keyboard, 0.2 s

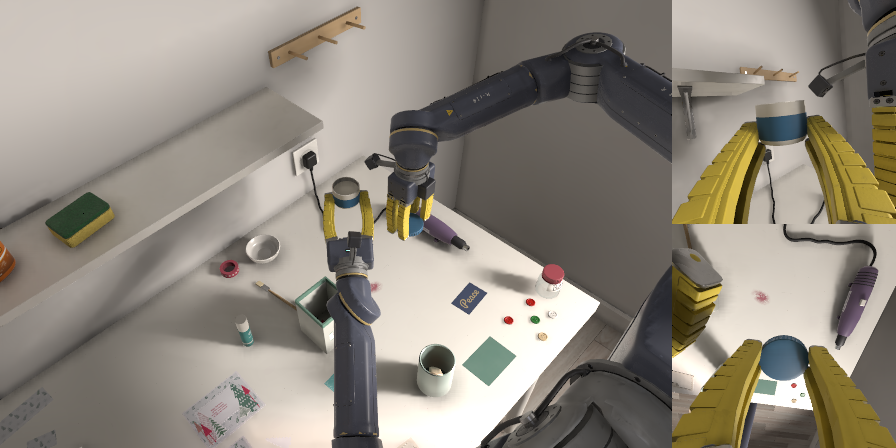R 104 856 787, 0 100 0, 68 0 73, 52. L -27 785 800, -3 -33 94, 100 0 3, 50. Camera 1068, -5 73 68, 100 6 0

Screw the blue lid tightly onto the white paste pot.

R> a7 r52 x10 L> x10
